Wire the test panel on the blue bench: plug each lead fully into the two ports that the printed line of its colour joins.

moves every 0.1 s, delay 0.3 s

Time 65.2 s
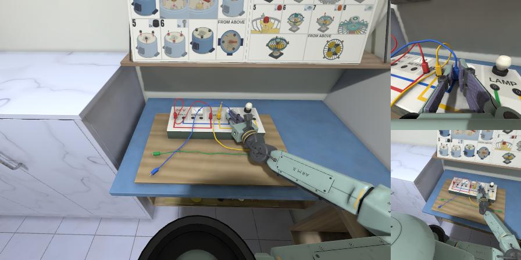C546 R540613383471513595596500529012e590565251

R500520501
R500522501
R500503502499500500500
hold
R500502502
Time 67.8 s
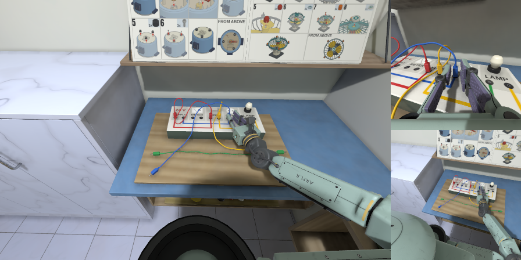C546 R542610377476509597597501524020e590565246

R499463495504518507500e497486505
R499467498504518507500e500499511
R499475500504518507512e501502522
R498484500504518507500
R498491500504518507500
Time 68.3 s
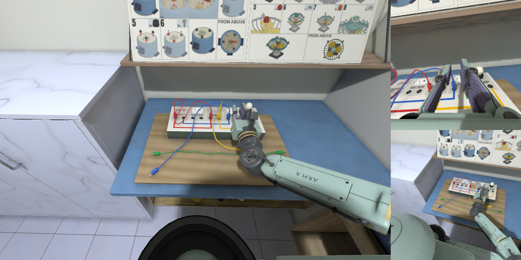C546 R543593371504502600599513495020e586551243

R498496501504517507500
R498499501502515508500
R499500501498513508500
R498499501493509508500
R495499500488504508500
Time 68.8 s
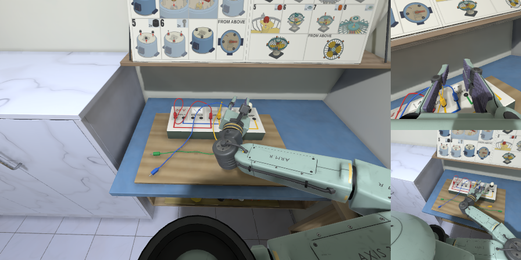C546 R542586370535499593590526466032e587555259

R488498497485501508500
R478497493483500508500
R466498489482499509500
R458499485482499509500
R454499482482499509500e484484530
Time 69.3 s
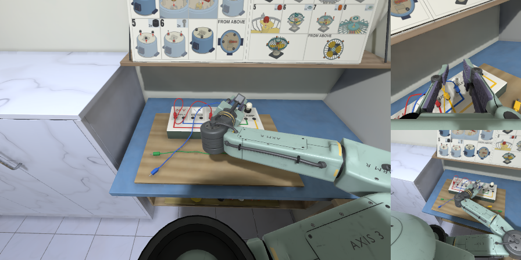C546 R539586370545519588582531452032e585553267

R454500481483499509500e483486531
R454500480482499509500
R454500479482499509500
R455500478482499509500
R456500476482499509500
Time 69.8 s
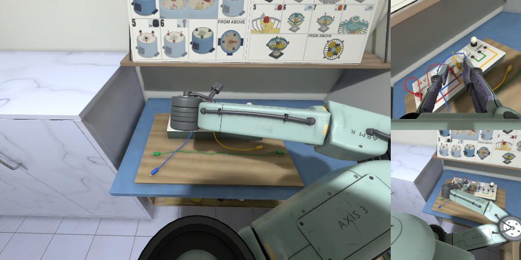C546 R515585361536555575578526443032e578545280

R458501475482500509500e477493528
R459501474482500509500e477494525
R460501472482499509500e478498524
R460502471482499509500e479501524
R461505471483500509500e479503524
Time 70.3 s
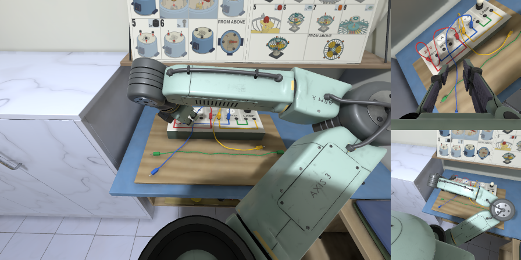C546 R491584348524582553575519437032e567541297

R462510470483500509500e481507523
R466518472482499509500e485515522
R474527479482499509500e493524518
R482536486482499509500e500533515
R490540494484500509500e507539510
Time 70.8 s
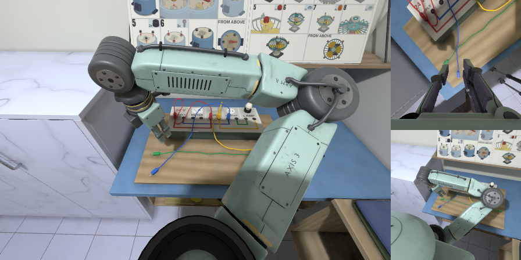C546 R470587331508597524574510434032e555542310

R496540498487500507500e510540506
R500536500490500505500e509533502
R500528501494500503500e508523500
R500517501498500502500
R500509500
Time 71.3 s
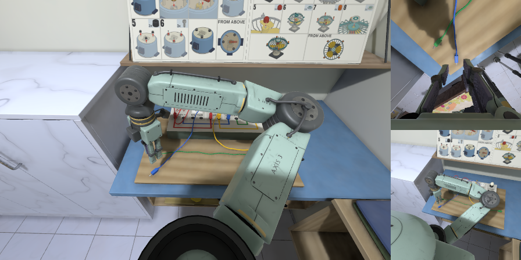C546 R463607326494600495574501433032e555559317

R500504500500500500500
hold
hold
hold
R501503500500500500492
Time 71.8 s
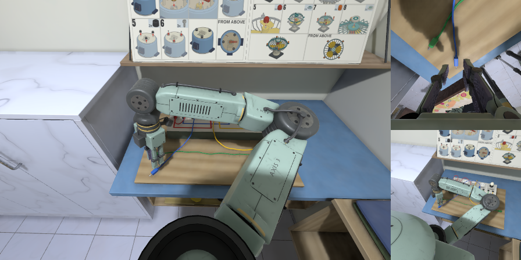C546 R463614326492599491574500433032e557566317

R501508500500499500500
R500515500
R500520500500499500500
R500522500e501508500
R500520501500499500500
R500516501
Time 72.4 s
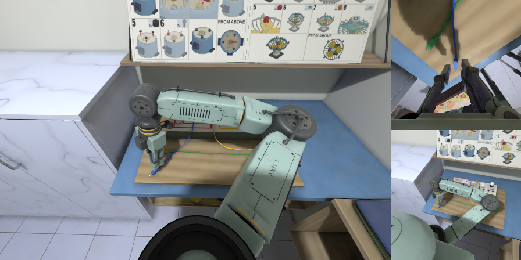C546 R463619326492599491575500434024e557568317

R500513500
R500508500
R500505500
R500502500
hold
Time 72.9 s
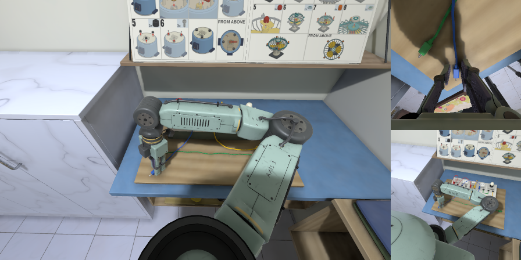C546 R463628326492599491576500435024e557573317

R500501500500500500476
hold
hold
hold
hold
hold
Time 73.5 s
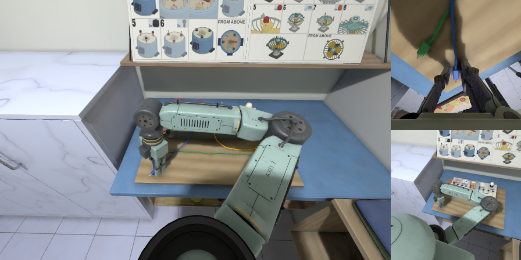C546 R463629326492599491576500434020e557573318

hold
hold
R500498500
R500493500
R500485500503499499500
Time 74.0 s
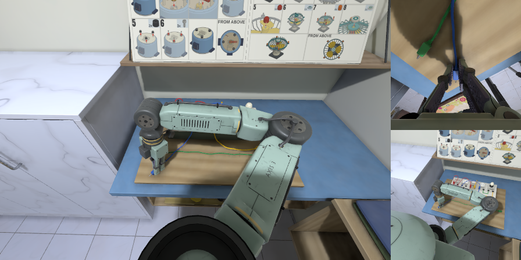C546 R463629326492599491576500434012e557573317

R500477499506498497500
R499469499509497495500e491470503
R499462499512496494500e490461501
R501458504515496493500
R503458510516496493500
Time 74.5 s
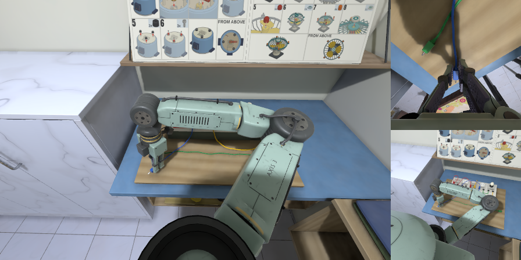C546 R463623326494600495576502436012e557569318

R506458519516495493500
R510457528517495492500e496469490
R512462534517495492500e499473488
R513467537517495493500e502479488
R514476538517495493500e504485489
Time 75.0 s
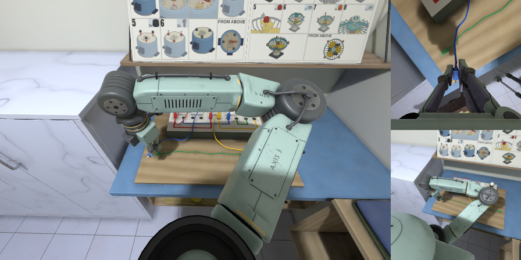C546 R464603329504598520581508442012e551550317

R514485538517496492500
R514493536517496492500
R514498536518495493500
R514500535517495493500e509506495
R514501535517495492500e509515501
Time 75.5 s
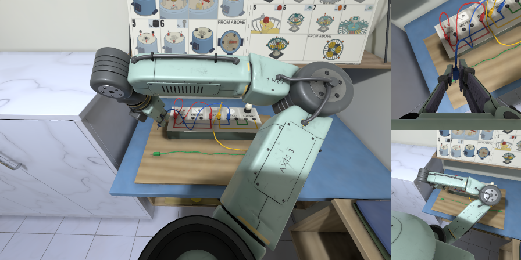C546 R472585350515585551588512454012e552540311

R513502535517496492500e508513501
R513502533517497492500
R513502531517497491500e505507500
R512504530517498491500e503516506
R510510525516499491500e498515509
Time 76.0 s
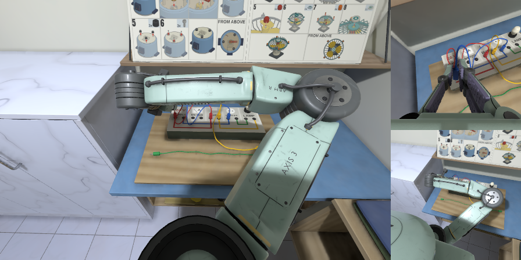C546 R478584367520564574593512465012e556543309

R506518518516500490500e492509512
R503526509516499491500
R501535503514499492500
R499538499510499494500
R498535498507500496500
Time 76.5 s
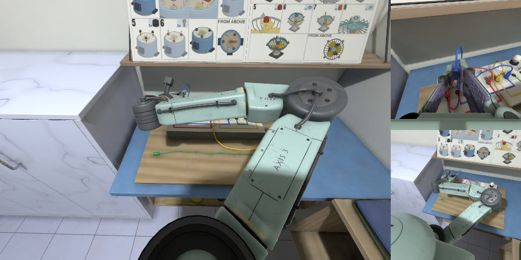C546 R485587383527532591595505470012e555548312

R499528499504500498500
R500519500
R501510500
hold
R500501500
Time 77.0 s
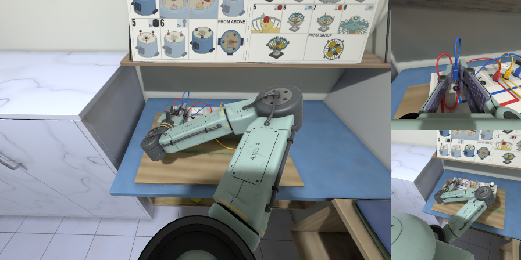C546 R485605384528512595596500472012e549557321

hold
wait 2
R500502500
R500504501
R501504501
R502503501
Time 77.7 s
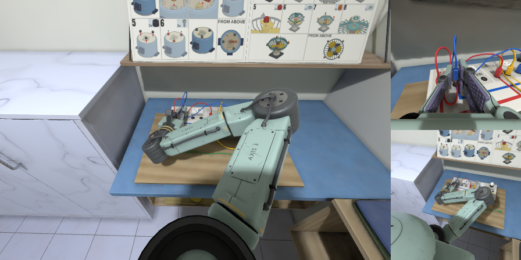C546 R485608384528512595596500472012e548559322

R505502501
R508500502
R509500502
R509500502
R507500501
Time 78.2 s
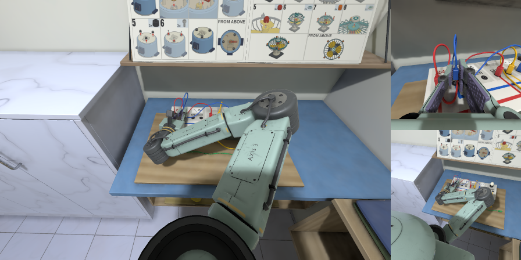C546 R486609384528512595596500472012e549560322

R506500501
R502500501
R497500500
R492500498
R490500497
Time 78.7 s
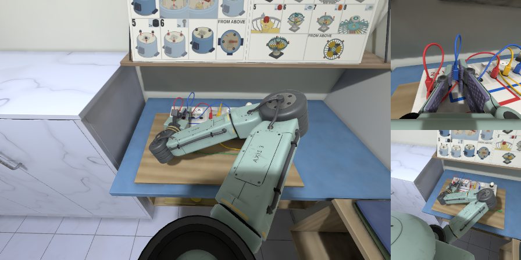C546 R490609385528512595596500472012e552559319

R490499498
R492499499
R495500499
R498500499
hold
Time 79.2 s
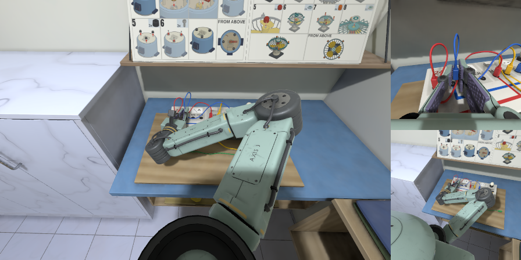C546 R487609385528512595596500472012e549560321

hold
hold
R501500499500497500500
R503500498500493500500
R505500497500489500500
R507500496500487500500
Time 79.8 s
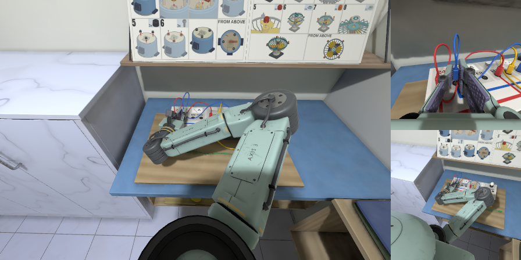C546 R485609384528512595596500472012e548560322

R508500496500486500500e529489472
R508500497500487500500e532497470
R508500498500488500500e528498471
R506500498500489500500e526501472
R501500499499491500500e519505479
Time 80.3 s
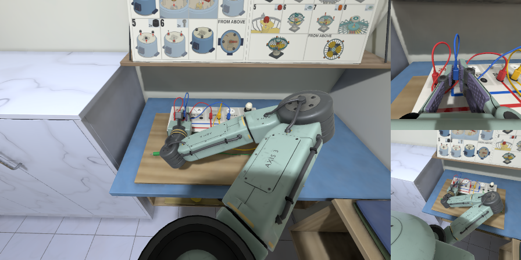C546 R488609382507512599600500493012e559555312

R496501501499492500500
R492501502500493500500e505504494
R492501503500495500500e502503498
R494499504500497500500
R496498504
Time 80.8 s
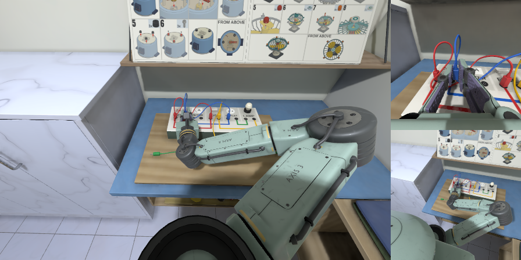C546 R489609382489512599599500511012e570556300

R498499503
R499500503
R499500502
hold
hold
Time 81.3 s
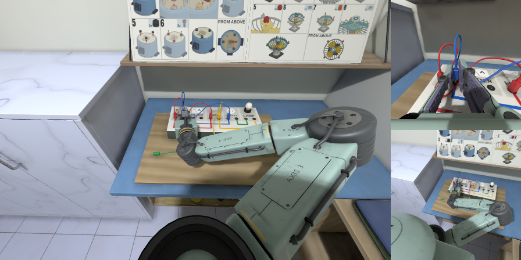C546 R486609384485512598599500515012e570556300

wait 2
R498501497
R496501495
R494501492
R493502491
R494502490
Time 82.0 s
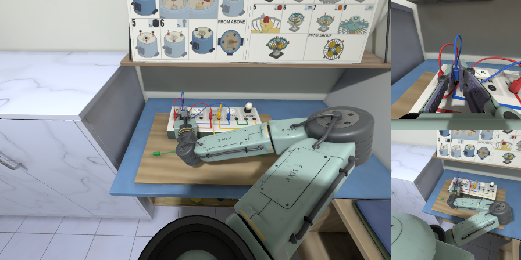C546 R486609383485512598599500515012e570556301

R497501490
R503501492500501500500
R508501495
R512501497500502500500
R514501498
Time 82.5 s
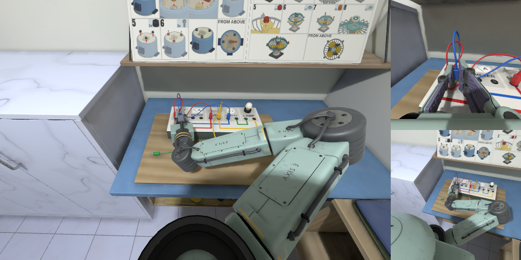C546 R483609378485512598599500515012e569558302

R515500498499502500500
R515500499499503499500
R512500501
R509500503500502500500
R505500507500502500500
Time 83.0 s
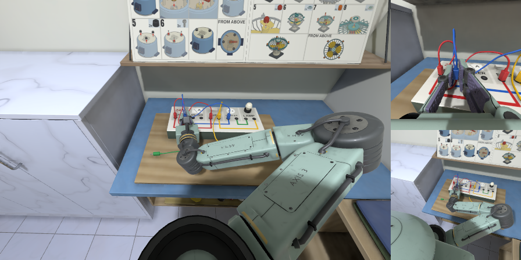C546 R490609377488512599599500512012e573557298

R502500510500502500500
R500500512500502500500
R499499511500502500500
R495497509
R492494505
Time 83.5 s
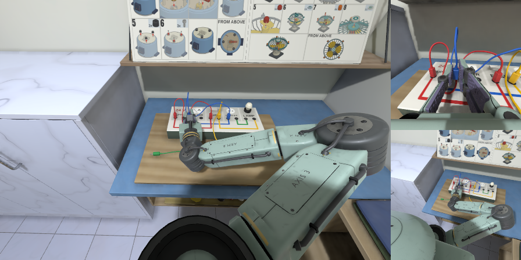C546 R493609379491512599600500509012e573557296

R490493503
R489494503
R489497502
R491501501
R495504500
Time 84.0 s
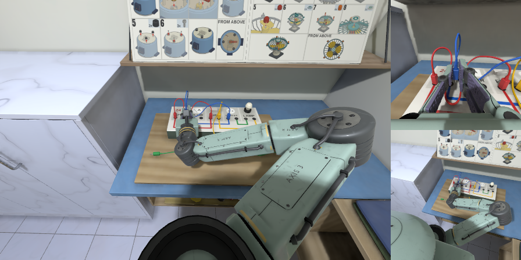C546 R489607384493512599600500507012e570557301

R498505500
R499504500
hold
hold
hold
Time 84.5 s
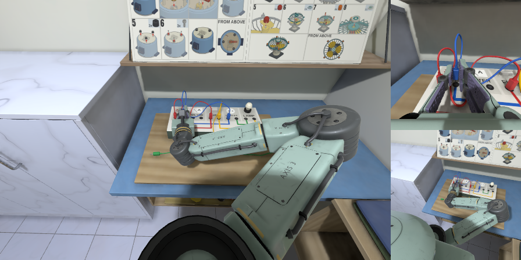C546 R486608384493512599600500507012e568558304

hold
hold
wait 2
R501501500499501498500
R501502501498501496500
R501503501
